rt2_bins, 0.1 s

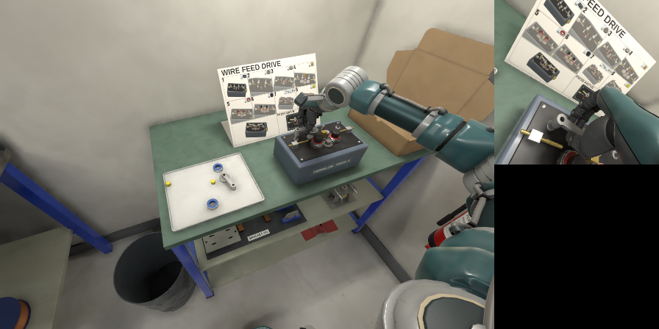R 579 -413 1010, 0 -2 -100, 99 -11 0, 9, tips 15 33 124, 24 57 126, 5 57 124, -10 43 56, -22 41 51. Camera 127 -34 1442, 63 -24 -74, -36 -93 0

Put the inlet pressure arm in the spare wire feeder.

0 128 128 126 128 128 128 255 128 128 128 128 128 128 128 128 128 128 128 128 128 128 128
